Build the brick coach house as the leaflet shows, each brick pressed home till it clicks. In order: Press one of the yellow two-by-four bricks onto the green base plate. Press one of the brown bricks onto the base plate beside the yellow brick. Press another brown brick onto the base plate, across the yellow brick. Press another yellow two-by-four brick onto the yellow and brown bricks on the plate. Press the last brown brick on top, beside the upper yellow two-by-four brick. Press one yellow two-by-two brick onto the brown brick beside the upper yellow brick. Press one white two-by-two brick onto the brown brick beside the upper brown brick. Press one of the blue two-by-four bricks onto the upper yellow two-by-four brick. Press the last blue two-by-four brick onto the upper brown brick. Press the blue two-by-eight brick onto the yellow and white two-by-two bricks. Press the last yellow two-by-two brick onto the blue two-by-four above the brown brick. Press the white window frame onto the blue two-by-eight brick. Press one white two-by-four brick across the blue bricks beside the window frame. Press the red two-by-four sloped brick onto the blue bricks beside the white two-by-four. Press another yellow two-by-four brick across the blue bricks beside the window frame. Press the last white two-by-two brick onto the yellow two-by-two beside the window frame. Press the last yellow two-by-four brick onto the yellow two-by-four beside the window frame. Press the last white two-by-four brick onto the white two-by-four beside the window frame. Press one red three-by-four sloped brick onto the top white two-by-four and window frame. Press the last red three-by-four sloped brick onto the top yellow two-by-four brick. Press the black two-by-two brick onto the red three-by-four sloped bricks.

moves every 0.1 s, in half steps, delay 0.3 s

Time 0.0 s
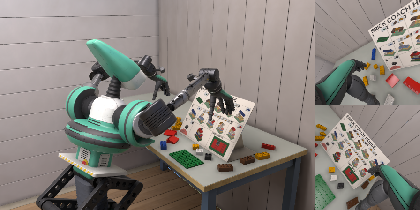C517 R564605557500600499568500573096t515488623i521606624m504606625r487607622l472604602e499579475 L505609648500600500431501427096t515512623i521394624m504394625r487393622l472396602e419578680

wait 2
R499506504501496502500
R496514513503488503500e524524494
R495524524507480506500e543542494
R492532535509472507500e559556496
R486536548508464508500e572564504
R476538564507456506500e584568513
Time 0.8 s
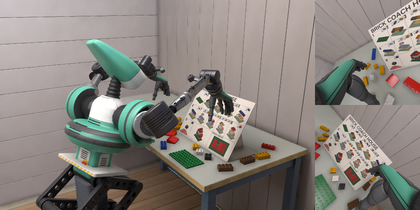C517 R563607559499600501564500576096t515488623i521606624m504606625r487607622l472604602e500581474 L505609648500600500431501427096t515512623i521394624m504394625r487393622l472396602e419578680

R468538576505450504500e594570529
R460532584504444501500e595564539
R451528586502442499500e594552556
R447522585502442494500e586542562
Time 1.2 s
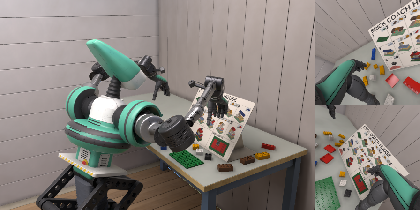C517 R560615569493600505543499590096t515488623i521606624m504606625r487607622l472604602e514593475 L505609648500600500431501427096t515512623i521394624m504394625r487393622l472396602e419578680

R444518580500446492500e578530564
R446514568498452491500
R451508555496460491500
R461506541498468491500
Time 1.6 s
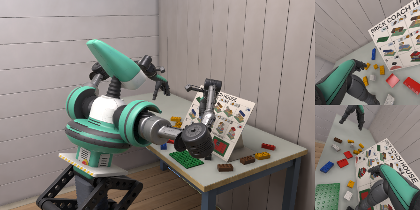C517 R551620586493600503504497600096t515488623i521606624m504606625r487607622l472604602e533604484 L505609648500600501431501427096t515512623i521394624m504394625r487393622l472396602e419578680

R474502526500480494500
R488500511499490496500
hold
hold
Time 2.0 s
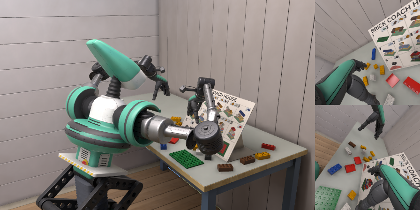C517 R542622597499600500478500597096t515488623i521606624m504606625r487607622l472604602e544607496 L505609648500600500431501427096t515512623i521394624m504394625r487393622l472396602e419578680

hold
Rr500498500
Ri501500500m501500500r500475500l501490505
Ri502500500m502500500r501445484l504460505
Rr502441459l507438484
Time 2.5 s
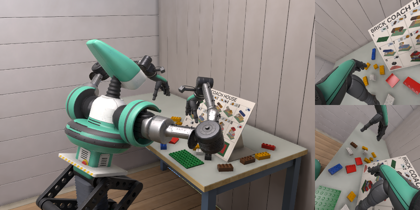C517 R542622597500600500475500597096t515488623i521606624m504606625r487607622l472604602e545607499 L505609648500600500431501427096t515512623i521394624m504394625r487393622l472396602e419578680

Ri502500500r502461446l506448457
Rr502487462l503475456
Rl500497475
Rr500500495l500500493
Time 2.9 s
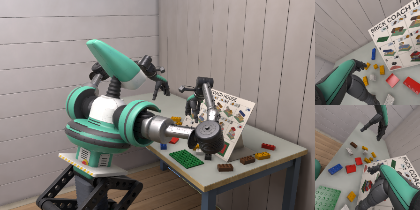C517 R542622597500600500475500597096t515488623i523605624m506606625r489545594l477551599e545607499 L505609648500600500431501427096t515512623i521394624m504394625r487393622l472396602e419578680

Rr500500498l501500498 L498498501
Rl501500498 L487492511500502500500
Rl501500498 L473486521500504500500
Rl500500498 L459478534500504500500
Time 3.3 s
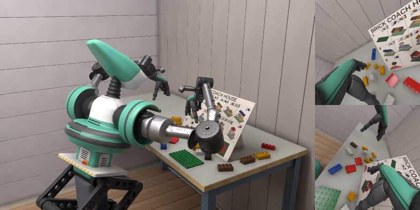C517 R542622597500600500475500597096t515488623i524605624m506606625r490540566l479538563e545607499 L505609648500600500431501427096t515512623i521394624m504394625r487393622l472396602e419578680

L447472541500504500500
L435464546500500500500
Rl500501499 L425462545500496500500e422508505
L423462543500494500500e425506500
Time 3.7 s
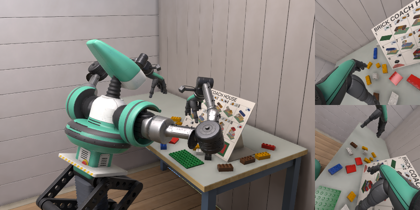C517 R542622597500600500475500597096t515488623i524605624m506606625r490540566l479538561e545607499 L500606653500600500430501429096t515512623i521394624m504394625r487393622l472396602e414579681

L426468535499496502500e430508497
L436476528
L450484521
L467494515
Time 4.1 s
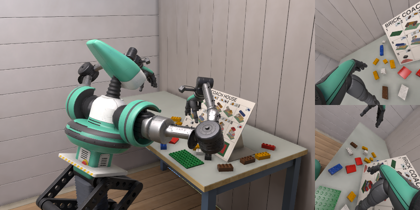C517 R542622597500600500475500597096t515488623i524605624m506606625r490540566l479539560e545607499 L485599662501600500431501427096t515512623i521394624m504394625r487393622l472396602e399581683

L481500507
hold
hold
R499500504i500498501 L500500500
